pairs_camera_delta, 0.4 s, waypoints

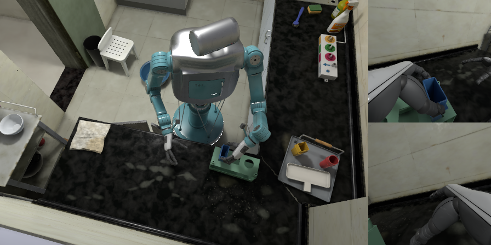R -19 184 1359, 71 67 20, -49 68 -55, 96, tips 15 -12 123, 21 106 124, 4 106 125. L 221 161 1303, -60 13 79, 31 -87 38, 64, tips 15 -5 125, 21 -84 125, 4 -84 125. Base. Camera 1449, -1 -41 -91

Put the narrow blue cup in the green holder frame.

L: position x=+1 y=+19 z=+42 rotation rx=-0.1 ry=+0.0 rz=-0.1 grip=-14 thumb thumb_x=+1 thumb_y=-12 thumb_z=+0 index index_x=+0 index_y=+7 index_z=+0 middle middle_x=+0 middle_y=+4 middle_z=+0 | base forward=+0 left=+0 turn_left=+0.0
